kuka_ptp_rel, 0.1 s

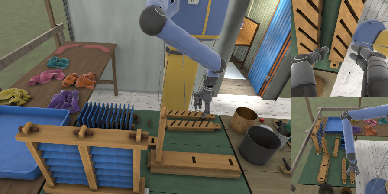R joints 81 10 -123 107 -59 -17 -7, 530 52 852, -2 0 -100, -98 -20 2, 66, tips 0 -45 176, 15 43 178, -15 43 178. Torso joints 927. Base. Camera 1442 -305 1613, -81 -2 -59, -5 100 4

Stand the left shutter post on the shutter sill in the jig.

PTP_REL {A1 -0.66, A2 -0.13, A3 -0.27, A4 -0.86, A5 0.44, A6 -0.27, A7 -0.65}
GRIP(66.1)
